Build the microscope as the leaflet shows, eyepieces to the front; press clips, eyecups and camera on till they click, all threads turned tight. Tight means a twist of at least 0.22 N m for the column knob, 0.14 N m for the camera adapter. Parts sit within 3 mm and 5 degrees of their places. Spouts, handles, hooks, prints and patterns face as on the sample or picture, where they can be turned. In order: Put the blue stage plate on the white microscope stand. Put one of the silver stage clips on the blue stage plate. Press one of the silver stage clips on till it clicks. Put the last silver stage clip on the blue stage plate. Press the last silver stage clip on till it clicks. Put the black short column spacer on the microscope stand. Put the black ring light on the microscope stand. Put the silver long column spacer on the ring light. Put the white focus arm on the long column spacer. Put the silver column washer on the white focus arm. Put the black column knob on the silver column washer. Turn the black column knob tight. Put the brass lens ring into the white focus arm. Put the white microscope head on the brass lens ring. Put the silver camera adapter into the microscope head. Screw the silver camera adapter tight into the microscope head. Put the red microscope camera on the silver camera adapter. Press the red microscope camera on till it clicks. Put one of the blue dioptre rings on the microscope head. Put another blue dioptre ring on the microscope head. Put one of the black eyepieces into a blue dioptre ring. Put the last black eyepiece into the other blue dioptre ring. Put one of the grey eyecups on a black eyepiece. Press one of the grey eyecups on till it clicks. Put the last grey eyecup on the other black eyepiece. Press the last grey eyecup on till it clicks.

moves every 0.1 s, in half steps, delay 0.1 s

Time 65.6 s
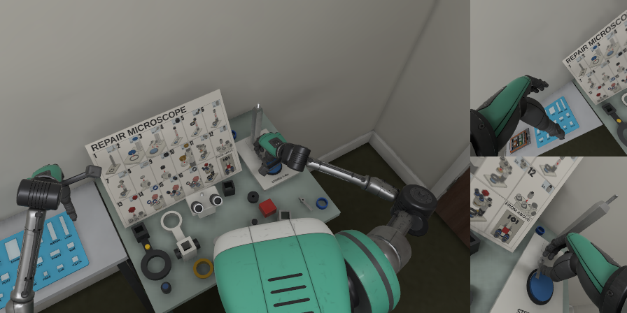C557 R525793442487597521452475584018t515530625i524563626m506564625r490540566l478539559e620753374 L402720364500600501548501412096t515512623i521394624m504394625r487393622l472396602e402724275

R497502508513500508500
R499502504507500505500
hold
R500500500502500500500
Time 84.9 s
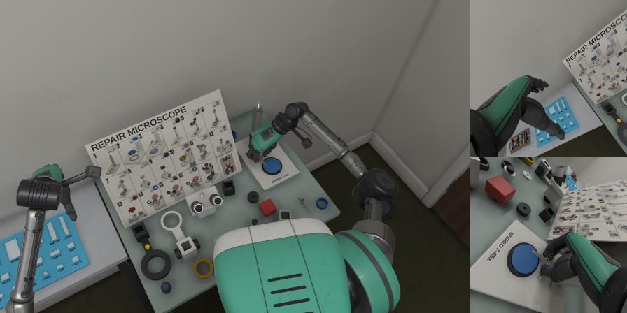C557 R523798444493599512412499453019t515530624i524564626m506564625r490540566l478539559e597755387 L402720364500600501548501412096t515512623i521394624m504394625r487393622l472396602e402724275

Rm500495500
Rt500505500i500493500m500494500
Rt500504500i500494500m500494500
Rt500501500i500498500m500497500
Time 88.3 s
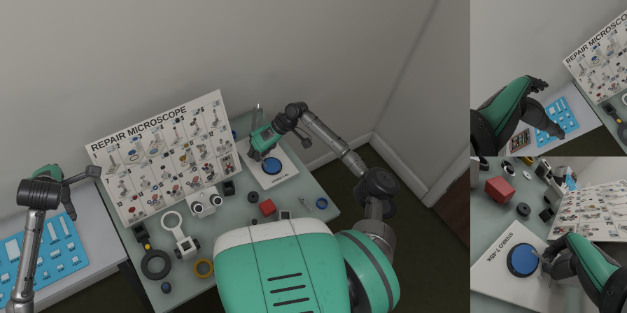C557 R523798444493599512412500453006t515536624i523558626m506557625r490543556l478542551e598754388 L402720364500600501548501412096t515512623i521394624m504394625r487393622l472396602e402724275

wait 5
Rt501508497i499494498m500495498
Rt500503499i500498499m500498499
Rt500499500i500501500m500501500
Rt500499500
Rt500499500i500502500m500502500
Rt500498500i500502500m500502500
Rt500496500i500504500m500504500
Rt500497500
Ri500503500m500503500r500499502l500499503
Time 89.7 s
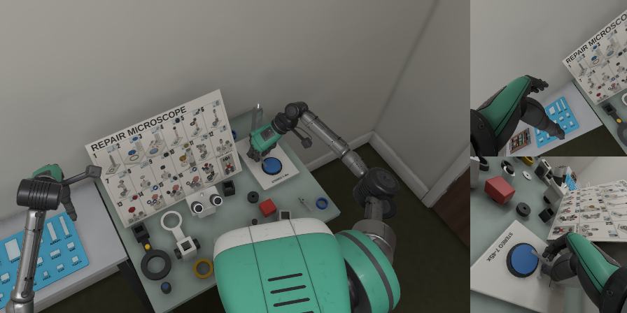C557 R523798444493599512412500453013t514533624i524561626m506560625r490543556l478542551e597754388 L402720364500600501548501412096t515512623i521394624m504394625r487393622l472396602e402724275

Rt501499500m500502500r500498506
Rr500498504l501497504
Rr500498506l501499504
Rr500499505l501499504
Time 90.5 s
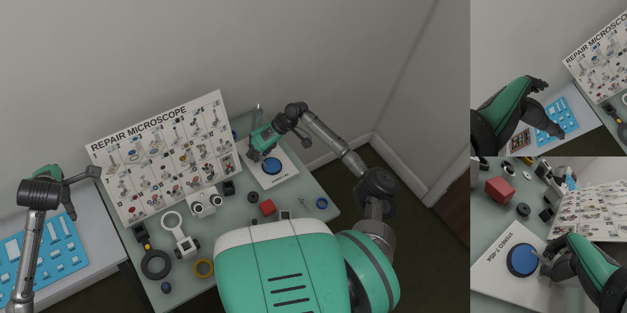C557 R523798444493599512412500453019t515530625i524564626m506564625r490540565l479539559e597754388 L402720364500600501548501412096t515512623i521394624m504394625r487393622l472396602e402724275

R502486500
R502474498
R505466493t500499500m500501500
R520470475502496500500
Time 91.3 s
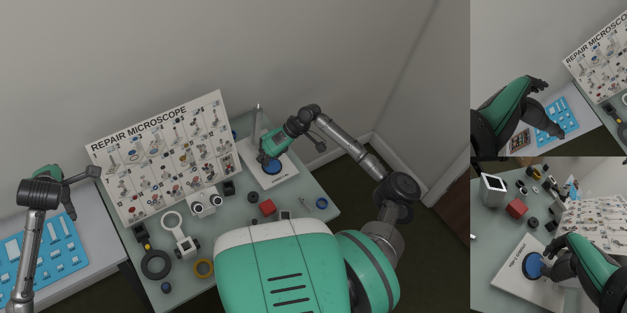C557 R533791433491599515414500448021t515529625i524564626m506565625r490540566l479539559e609751383 L402720364500600501548501412096t515512623i521394624m504394625r487393622l472396602e402724275

R568494422504488503500
R568496422504490503500
R567496424502490502500
R562496429501490504500
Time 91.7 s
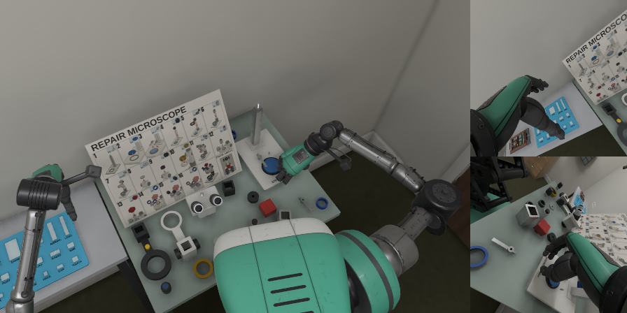C557 R547790417489598517419501442021t515529625i524564626m506565625r490540566l479539559e628739370 L402720364500600501548501412096t515512623i521394624m504394625r487393622l472396602e402724275

R555500438501492504500e534406443
R540512456500494502500
R524522476500496500500
R512524490
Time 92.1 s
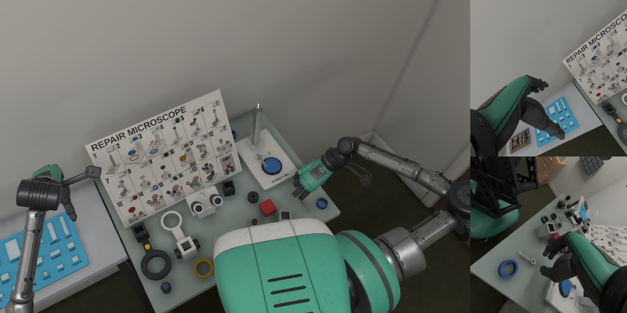C557 R556791406486597518422500437021t515529625i524564626m506565625r490540566l479539559e635720359 L402720364500600501548501412096t515512623i521394624m504394625r487393622l472396602e402724275

R504516499
hold
hold
hold
hold
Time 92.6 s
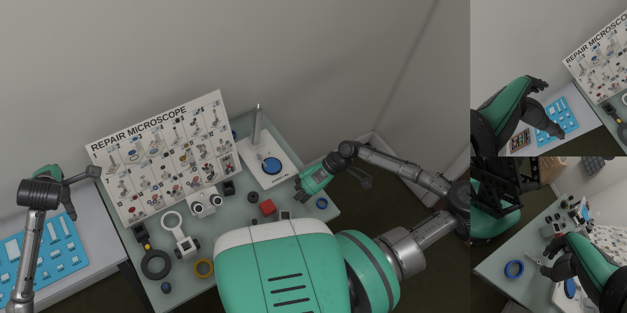C557 R557794405486597518422500437021t515529625i524564626m506565625r490540566l479539559e636719358 L402720364500600501548501412096t515512623i521394624m504394625r487393622l472396602e402724275

hold
R500504498
R500508498
R498518498502500502500
R498526500
R498530500
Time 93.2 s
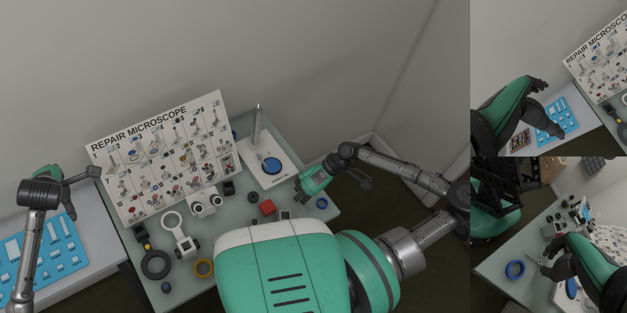C557 R557796405485597518422500437021t515529625i524564626m506565625r490540566l479539559e636720359 L402720364500600501548501412096t515512623i521394624m504394625r487393622l472396602e402724275

R500528500
R500520500
R500510500
R500504500
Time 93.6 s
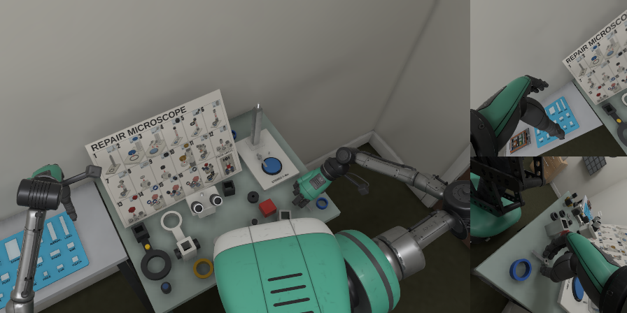C557 R557801405485597518422500437021t515529625i524564626m506565625r490540566l479539559e635722360 L402720364500600501548501412096t515512623i521394624m504394625r487393622l472396602e402724275

hold
hold
Rt500507500i500494500m500495500
hold
Rt500507500i500493500m500495500
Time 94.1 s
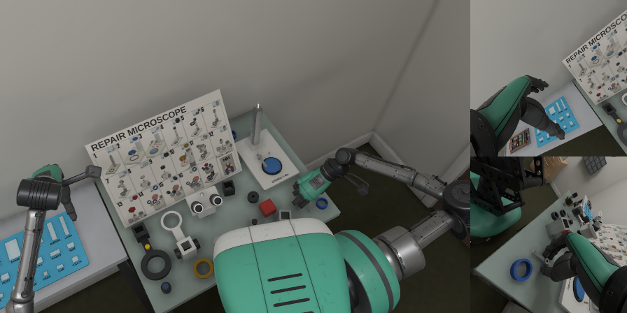C557 R557802405485597518422500437015t515532625i524562626m506562625r490540566l479539559e635722360 L402720364500600501548501412096t515512623i521394624m504394625r487393622l472396602e402724275

Rt500506500i500493500m500495500
Rt500501500i500493500m500495500
Rt500504499i500497499m500499499
Rt501507497i499498498m500499498r500500498l500500499
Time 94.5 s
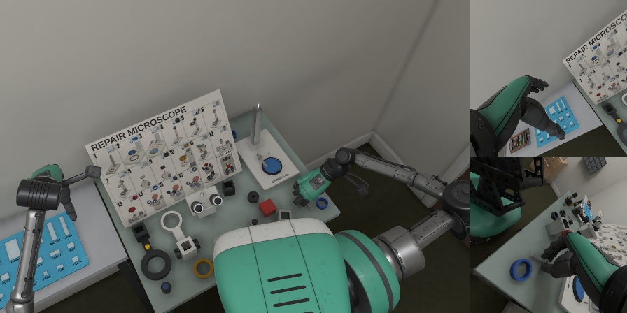C557 R557802405485597518422500437008t514534626i524556627m507558626r490540566l479539559e635722360 L402720364500600501548501412096t515512623i521394624m504394625r487393622l472396602e402724275

Rr500500497l500500498
Rt501506498
Rr500501498l501501498
hold
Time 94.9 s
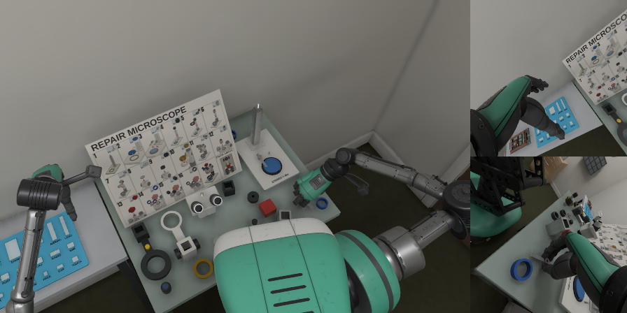C557 R557802405485597518422500437007t514536624i524557626m507559625r490540563l478539557e635722360 L402720364500600501548501412096t515512623i521394624m504394625r487393622l472396602e402724275

hold
R500496500
R500490500
R500478500
R497470504
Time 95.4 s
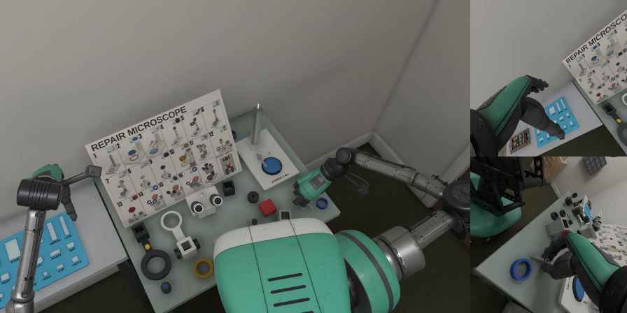C557 R557802405485597518422500437007t514536624i524557626m507559625r490541562l479540556e635722360 L402720364500600501548501412096t515512623i521394624m504394625r487393622l472396602e402724275

R486468522500502500500
R474472544500504500500
R463476565500508500500
R455480578500508500500
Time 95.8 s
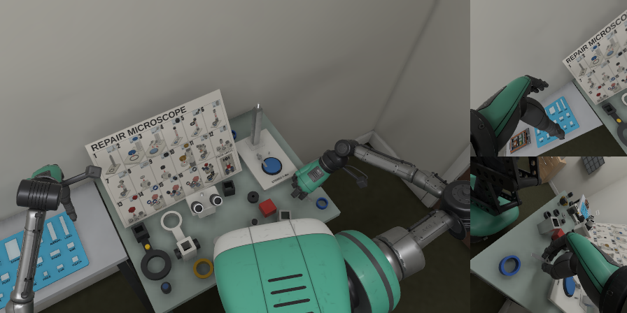C557 R554795409485597519421500438007t514536624i524557626m507559625r490541562l479540556e634725362 L402720364500600501548501412096t515512623i521394624m504394625r487393622l472396602e402724275

R450482585502508500500t502505499r500500499l500500499
R447482589502510500500
R447480589502510500500
R447480587500508500500e420544558
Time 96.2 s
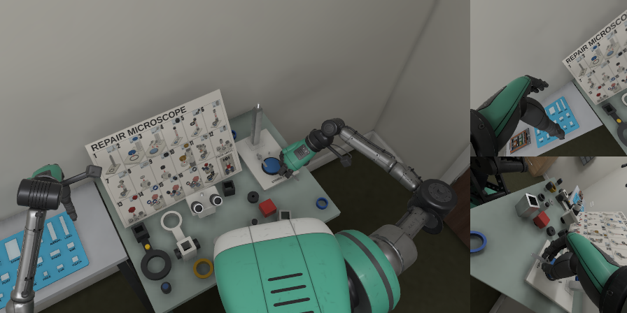C557 R544791427486597520417499443007t515536625i524557626m507559625r490541562l479540556e624743373 L402720364500600501548501412096t515512623i521394624m504394625r487393622l472396602e402724275

R450484581500508500500
R456492572502508500500
R470510548
R486526526
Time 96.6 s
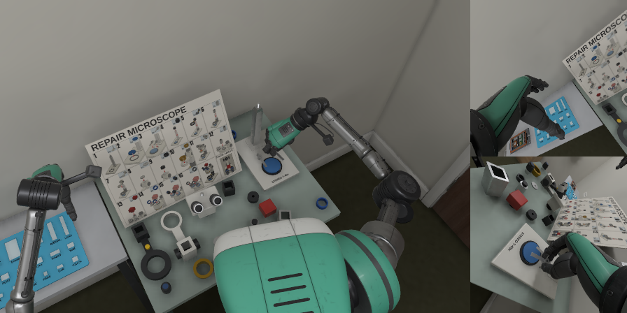C557 R534788444487597519414498449007t515536625i524557626m507559625r490541561l479540555e607750384 L402720364500600501548501412096t515512623i521394624m504394625r487393622l472396602e402724275

R496524512
R499514504
R500506500
hold
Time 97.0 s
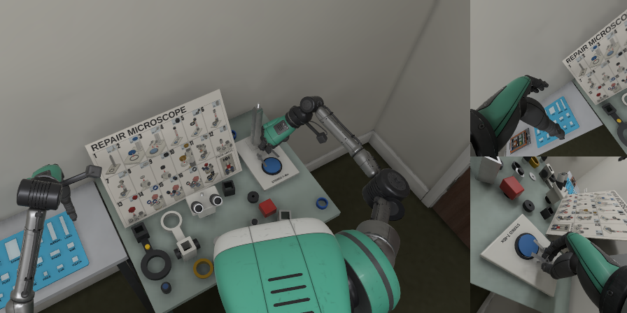C557 R532792448487597520414499449007t515536625i524557626m507559625r490541561l479540555e603752386 L402720364500600501548501412096t515512623i521394624m504394625r487393622l472396602e402724275

hold
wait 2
R500498498500502500500
R500498498500504500500
R500498500500510498500
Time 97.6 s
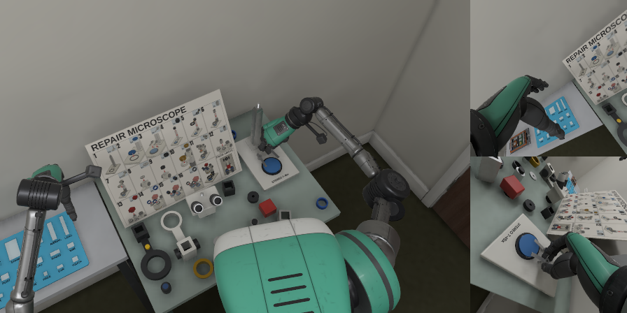C557 R532793448487597520414499450007t515536625i524557626m507559625r490541561l479540555e603752386 L402720364500600501548501412096t515512623i521394624m504394625r487393622l472396602e402724275

R500498500498514498500
R500500498498516498500
R500500500498514498500
R500500500498510500500
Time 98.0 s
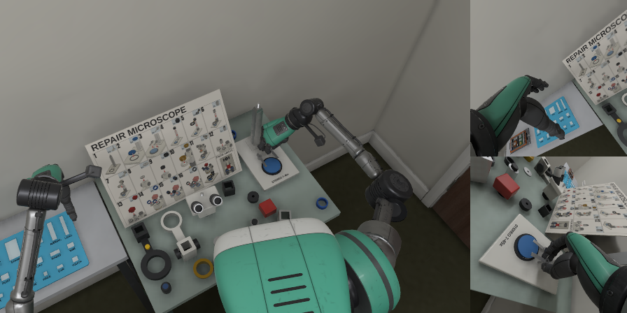C557 R532793448490597521409500458007t515536625i524557626m507559625r490541561l479540555e605752385 L402720364500600501548501412096t515512623i521394624m504394625r487393622l472396602e402724275

R500498500500506500500
hold
hold
R500500498
